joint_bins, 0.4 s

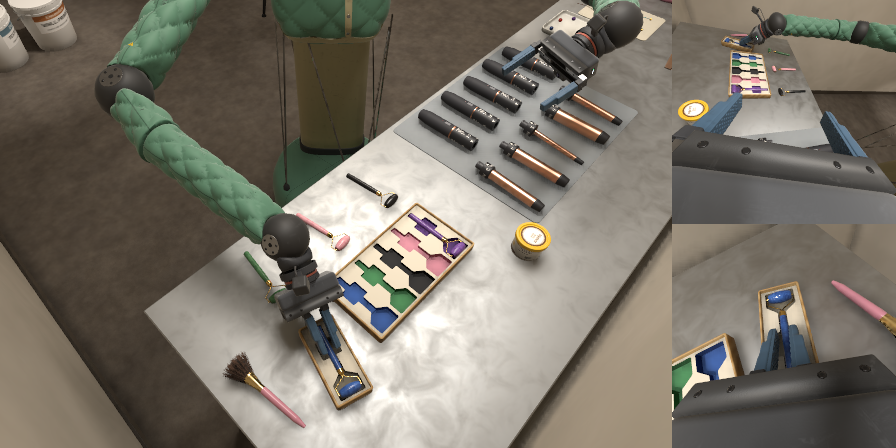R joints 73 25 -82 76 -134 39 38, 1059 1 36, 71 37 -60, 46 -89 0, 16. L joints -14 72 24 125 -57 54 -42, 597 403 244, 40 -83 -39, -89 -45 4, 110. Torso joints 645. Camera 1362 14 835, -58 0 -81, 0 100 0

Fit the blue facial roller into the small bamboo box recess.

136 140 132 154 130 145 135 129 128 128 128 128 128 128 128 255 129
